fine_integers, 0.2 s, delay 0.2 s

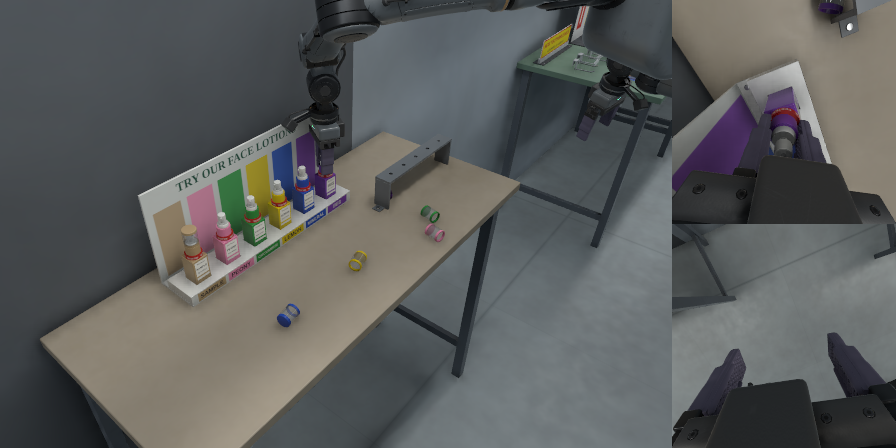R 300 -237 933, 19 -6 -98, 25 -96 11, 94. L 409 505 930, 0 0 -100, -100 9 0, 29. Base. Camera -647 919 1611, 73 -31 -60, -39 -92 0
29962,-23745,93314,30161,4064,2786,9400,40893,50493,92979,-21184,23183,-21,2942,0,0,0

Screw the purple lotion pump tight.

29929,-23753,93304,30161,4065,2780,9400,40883,50495,92982,-20910,23446,-21,4188,-9,15,0
